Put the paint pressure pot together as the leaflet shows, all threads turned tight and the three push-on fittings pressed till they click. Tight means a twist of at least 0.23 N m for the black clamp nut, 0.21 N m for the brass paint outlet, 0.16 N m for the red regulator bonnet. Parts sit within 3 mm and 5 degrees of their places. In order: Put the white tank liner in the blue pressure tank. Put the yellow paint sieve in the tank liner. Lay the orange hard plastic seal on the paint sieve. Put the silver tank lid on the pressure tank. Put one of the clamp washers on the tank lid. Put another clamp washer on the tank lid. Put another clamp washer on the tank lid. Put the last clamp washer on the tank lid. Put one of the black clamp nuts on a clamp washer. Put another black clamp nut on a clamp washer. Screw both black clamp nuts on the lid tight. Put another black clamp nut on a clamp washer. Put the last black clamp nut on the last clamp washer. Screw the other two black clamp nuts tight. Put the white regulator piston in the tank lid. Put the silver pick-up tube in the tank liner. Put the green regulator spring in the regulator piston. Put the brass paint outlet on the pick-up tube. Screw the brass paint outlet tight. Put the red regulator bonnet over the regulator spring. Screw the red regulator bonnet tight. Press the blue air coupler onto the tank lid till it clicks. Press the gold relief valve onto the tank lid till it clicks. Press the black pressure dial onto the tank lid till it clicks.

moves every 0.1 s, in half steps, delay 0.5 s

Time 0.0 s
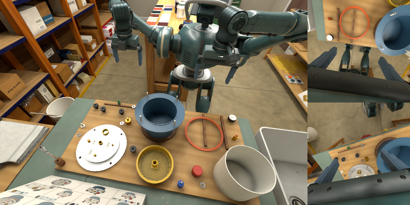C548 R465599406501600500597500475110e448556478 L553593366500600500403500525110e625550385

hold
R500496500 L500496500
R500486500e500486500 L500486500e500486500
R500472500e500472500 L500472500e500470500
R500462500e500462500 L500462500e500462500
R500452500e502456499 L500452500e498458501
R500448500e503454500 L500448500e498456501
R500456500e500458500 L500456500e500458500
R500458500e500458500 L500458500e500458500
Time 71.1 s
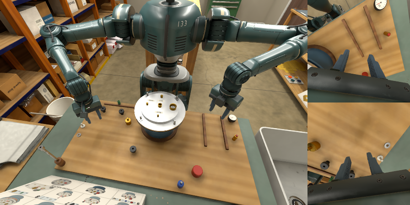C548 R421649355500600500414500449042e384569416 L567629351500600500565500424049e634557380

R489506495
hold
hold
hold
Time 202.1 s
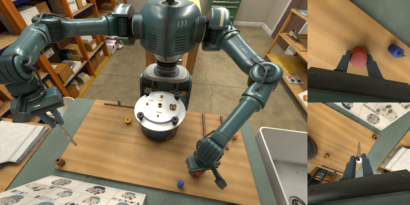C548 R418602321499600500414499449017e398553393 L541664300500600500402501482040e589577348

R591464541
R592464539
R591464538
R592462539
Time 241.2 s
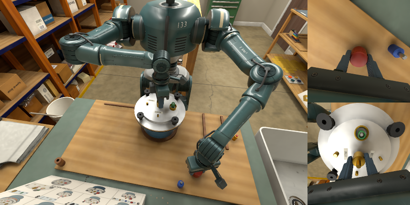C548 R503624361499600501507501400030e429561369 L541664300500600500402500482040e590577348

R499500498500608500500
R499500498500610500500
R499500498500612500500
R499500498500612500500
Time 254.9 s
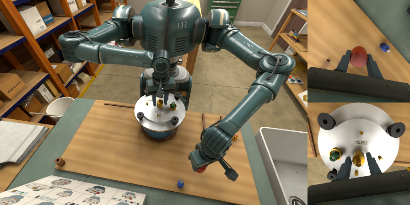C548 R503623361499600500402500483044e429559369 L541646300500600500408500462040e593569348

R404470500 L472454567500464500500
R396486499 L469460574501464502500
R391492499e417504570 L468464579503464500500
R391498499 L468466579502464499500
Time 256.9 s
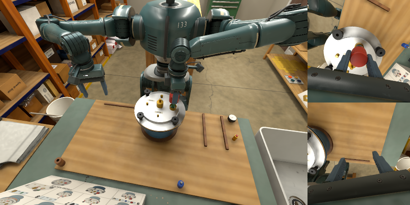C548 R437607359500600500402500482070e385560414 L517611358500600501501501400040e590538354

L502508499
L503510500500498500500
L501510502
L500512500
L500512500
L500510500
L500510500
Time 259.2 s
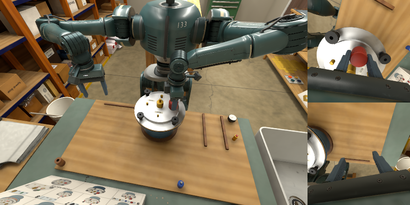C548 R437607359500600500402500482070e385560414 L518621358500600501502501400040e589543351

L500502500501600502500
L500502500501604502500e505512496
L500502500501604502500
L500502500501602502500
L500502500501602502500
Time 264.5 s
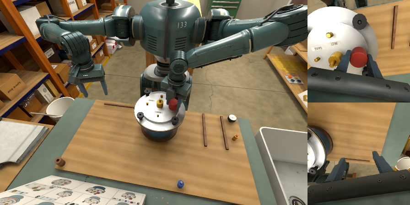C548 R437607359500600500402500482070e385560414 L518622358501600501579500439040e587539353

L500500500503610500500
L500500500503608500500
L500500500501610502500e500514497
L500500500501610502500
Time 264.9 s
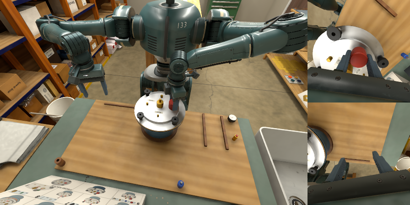C548 R437607359500600500402500482070e385561414 L518622358501600500508500400040e589543352

L498500501500612500500
L500500500500610500500
L500500500501610502500e502510499
L500500500500610500500
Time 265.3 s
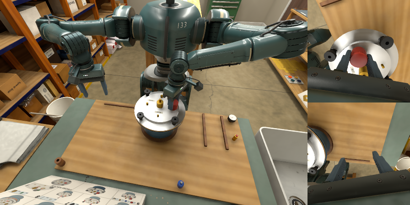C548 R437607359500600500402500482070e385561414 L518622358500600500439500420040e590547351

L500500500501610502500
L500500500501610502500
L500500500501602502500e504508499
L500500500501562502500
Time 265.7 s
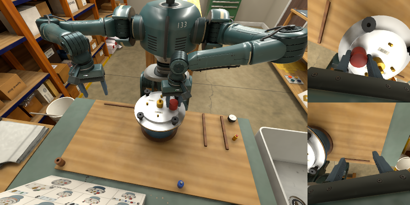C548 R437607359500600500402500482070e385560414 L518622358500600501400500502040e591550350

L500500500500522500500
hold
hold
L500500500500454500510
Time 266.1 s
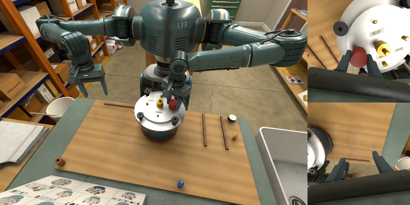C548 R437607359500600500402500482070e385560414 L518622358500600501435500576040e591553349

L500500500500406500508
L500500500500390500500e497488502
L500500500502390499500
L500500500502392499500
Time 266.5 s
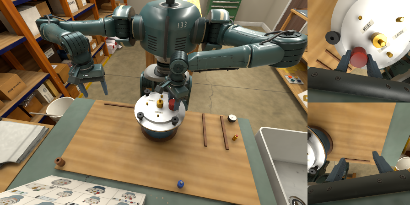C548 R437607359500600500402500482070e385561414 L518622358500600500459500591040e591553349

L500500500500392500500e500488503
L500500500500390500500
L498500501500390500500e495482504
L500500500499392498500
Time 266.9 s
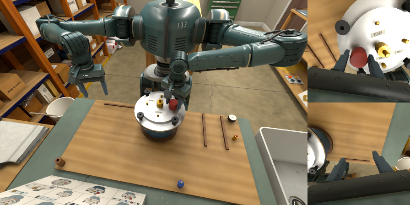C548 R437607359500600500402500482070e385561414 L518622358500600500417500556048e591551350

L500500500499392498500
L501500502500392500500
L500500500500390500500e496482505
L500500500500390500500
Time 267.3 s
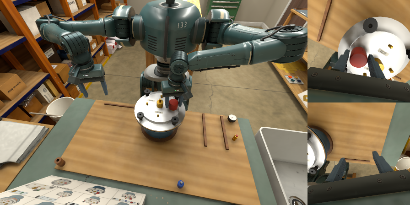C548 R437607359500600500402500482070e385561414 L518622358500600501403500476048e591549350

L500500500500390500500
L500500500500390500500e492482506
L500500500502392499500
L500498500502392499500
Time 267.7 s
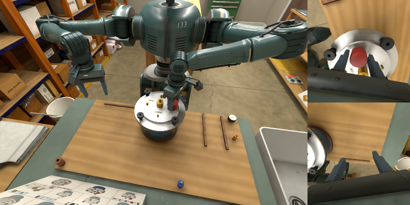C548 R437607359500600500402500482070e385560414 L518622358500600501452501412048e590546351

L500500500499392498500
L500500500499392498500e490478507
L500500500500392500500
L500500500500392500500
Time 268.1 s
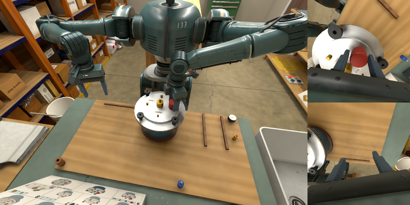C548 R437607359500600500402500482070e385561414 L518622358500600501534501406048e589542352

L500500500502392499500e487476509
L500500500502390499500
L500500500499390498500
L500500500499390498500
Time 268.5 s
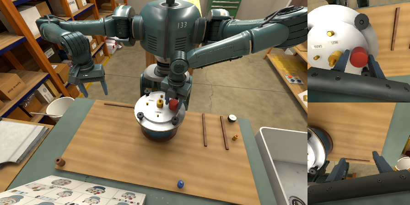C548 R437607359500600500402500482070e385561414 L518622358500600501592500461048e587538353

L500500500500408500488
L500500500500482500500
L500500500500566500500
L500500500501604502500e510522490
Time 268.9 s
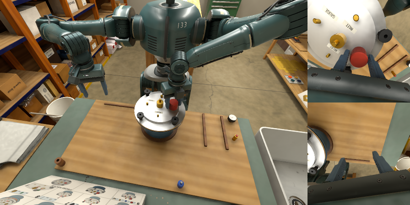C548 R437607359500600500402500482070e385561414 L518622358500600501591500541048e585533355

L500500500500608500500
L500500500500610500496
L500500500501610502500
L500500500501610502500
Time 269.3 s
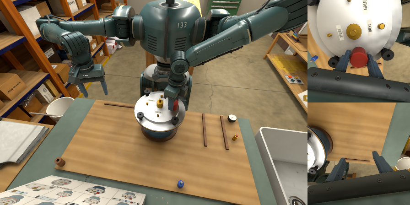C548 R437607359500600500402500482070e385561414 L518622358500600500557500582040e583530356

L500500500501610502500e508518494
L500500500501610502500
L500500500501610502500
L500500500501608502500
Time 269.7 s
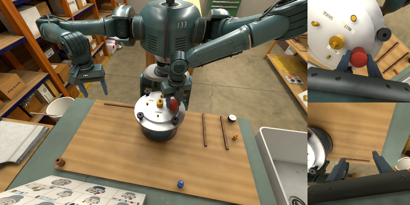C548 R437607359500600500402500482070e385560414 L518622358500600501596500526040e586535354

L500500500501610502500
L498500501501612502500e505514496
L498500501501610502500
L498500501503610500500
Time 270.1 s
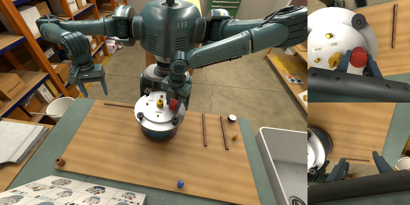C548 R437607359500600500402500482070e385561414 L518622358501600501578500437040e587540353

L498500501503610500500
L498500501503608500500e505512496
L498500501503610500500
L498500501503610500500
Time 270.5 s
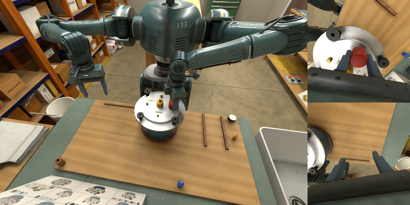C548 R437607359500600500402500482070e385561414 L518622358501600500505500400040e589544351

L498500501503610500500e503512498
L498500501503610500500
L500500500501610502500
L500500500501610502500e502510499
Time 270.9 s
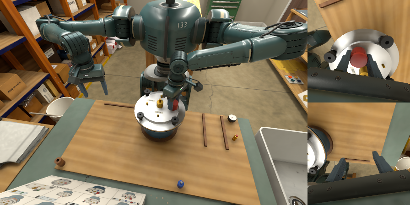C548 R437607359500600500402500482070e385560414 L518622358500600500430500429040e590547351

L500500500501610502500
L500500500501608502500
L500500500501594502510
L500500500501518502508
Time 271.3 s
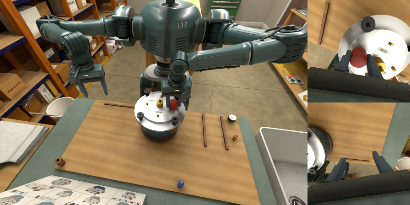C548 R437607359500600500402500482070e385561414 L518622358500600500400500494040e591550350

L500500500502434499500e498490501
L500500503502398499500
L498500501500392500500
L500502500500390500500e500486503
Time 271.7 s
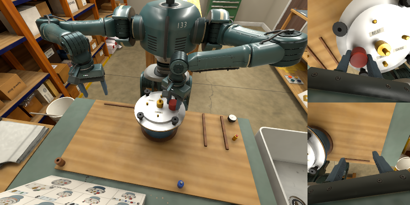C548 R437607359500600500402500482070e385561414 L518623358500600500436500577040e591553349

L502500499500388500500
L500498500499392498500
L500500500500390497500e494486502
L500500500502392499500
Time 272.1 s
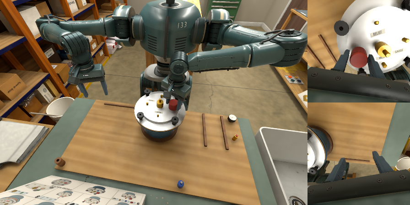C548 R437607359500600500402500482070e385561414 L518622358500600501425499566048e591552350

L500500500500392500500
L500500500500392500500e498484504
L500500500500390500500
L500500500499390498500
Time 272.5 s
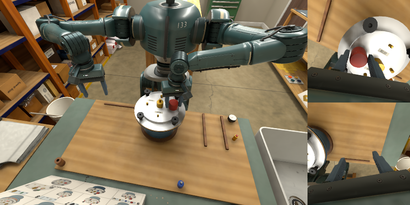C548 R437607359500600500402500482070e385560414 L518622358500600501403500478048e591549350

L501500502499390498500
L500500500500390500500e495480506
L500500500500390500500
L500500500500390500500
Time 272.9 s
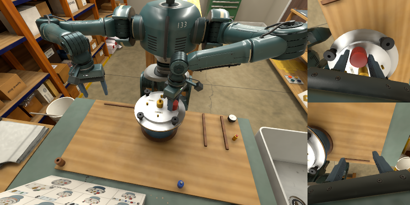C548 R437607359500600500402500482070e385560414 L518623358500600501451501413048e590546351

L500500500500390500500
L500500500502390499500e490478507
L498498501502392499500
L500500500500390497500
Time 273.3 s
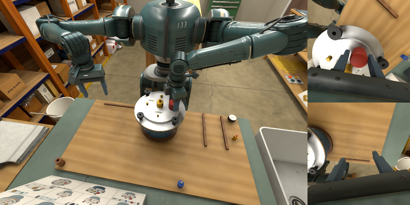C548 R437607359500600500402500482070e385561414 L518623358500600501532501405048e589543352

L500500500499390498500
L500500500499390498500
L500500500500390500500e488474511
L500500500500390500500
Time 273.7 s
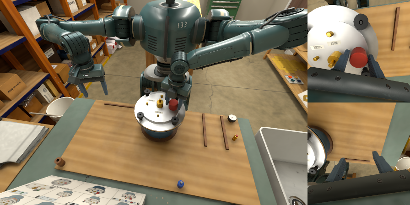C548 R437607359500600500402500482070e385561414 L518623358500600501592501460048e588539353

L500500500502400499500
L500500500502436499500
hold
hold
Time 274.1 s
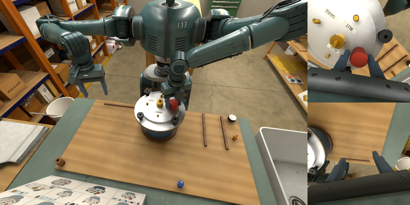C548 R437607359500600500402500482070e385561414 L518623358500600501591500541048e585535354

hold
L500500500498546501488
L500500500498592501500
L500500500500606500500
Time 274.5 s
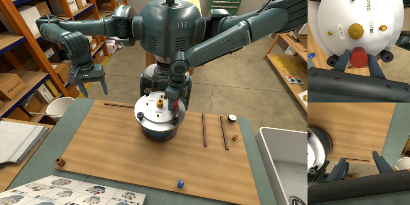C548 R437607359500600500402500482070e385561414 L518623358500600501544499590048e583530356

L502500499500606500500e509520491
L502500499500608500500
L499500498500608500500
L499500498501606502500
